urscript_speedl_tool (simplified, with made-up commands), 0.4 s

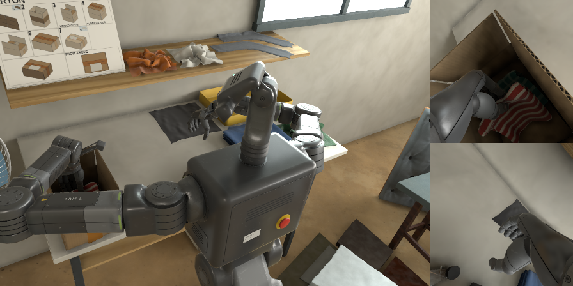R 21 872 1227, 0 100 0, -75 0 66, 57, tips 15 11 124, 21 83 125, 4 83 125, -13 84 121, -28 86 110. L -363 907 879, 22 94 -25, 50 -32 -80, 1, tips 14 -36 125, 22 -52 126, 4 -52 126, -13 -47 122, -28 -49 109. Base. Camera 1805, 6 60 80, 99 -10 0

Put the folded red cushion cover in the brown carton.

right: speedl(in_tool([0.000, 0.000, 0.000, 0.00, 0.00, 0.00]), a=5)
right: rq_move(104)
right: set_thumb([0.000, 0.000, 0.000])
right: set_index([0.000, 0.000, 0.000])
right: set_middle([0.000, 0.000, 0.000])
right: set_ring([0.000, 0.000, 0.000])
right: set_little([0.000, 0.000, 0.000])
left: speedl(in_tool([0.000, -0.008, 0.003, 0.03, 0.00, 0.00]), a=5)
left: rq_move(255)
left: set_thumb([0.000, 0.000, 0.000])
left: set_index([0.000, 0.000, 0.000])
left: set_middle([0.000, 0.000, 0.000])
left: set_ring([0.000, 0.000, 0.000])
left: set_little([0.000, 0.000, 0.000])
set_base([0.000, 0.000, 0.000])
